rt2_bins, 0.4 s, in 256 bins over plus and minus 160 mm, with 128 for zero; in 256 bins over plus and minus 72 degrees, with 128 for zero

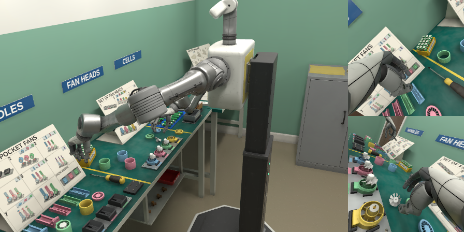R 467 -54 65, 17 35 -92, 64 67 37, 46, tips 13 19 134, 25 82 135, 7 82 135, -11 44 71. L 571 501 169, 0 0 -100, -97 26 0, 22, tips 15 -32 134, 26 -69 135, 7 -70 135, -11 -44 71. Base. Camera -268 1404 863, 37 -84 -40, -92 -39 -4

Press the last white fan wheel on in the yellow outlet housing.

0 128 131 123 128 128 128 142 128 128 128 128 128 128 128 128 128 128 128 128 128 128 128 128 128 128 202 128 128 128 128 128 128 128 128 128 128 128 128 128 128 128
